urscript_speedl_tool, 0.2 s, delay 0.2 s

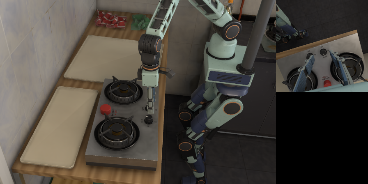R 97 806 933, 9 100 -2, -13 0 -99, 65. Base. Camera 1785, 3 62 78, 100 -5 0

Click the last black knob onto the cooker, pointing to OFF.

speedl(in_tool([0.075, -0.092, -0.113, 0.01, 0.02, 0.01]), a=5)
rq_move(92)
set_base([0.000, 0.000, 0.00])
